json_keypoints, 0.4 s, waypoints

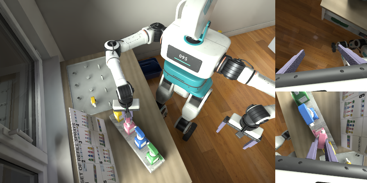R 524 -83 222, 0 0 -100, 65 -76 0, 23. L 300 410 254, 0 0 -100, 0 -100 0, 128. Base. Camera 839 264 1168, -43 -36 -83, -63 78 -2
{"right": {"points": [524.2, -82.5, 342.4, 510.2, -66.2, 222.4, 538.3, -99.0, 222.4]}, "left": {"points": [299.7, 409.6, 373.6, 299.7, 335.5, 253.6, 299.7, 483.5, 253.5]}, "base": [0.0, 0.0, 0.000]}

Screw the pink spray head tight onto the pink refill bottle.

{"right": {"points": [524.3, -82.4, 341.4, 526.9, -66.2, 221.4, 522.0, -99.0, 221.5]}}
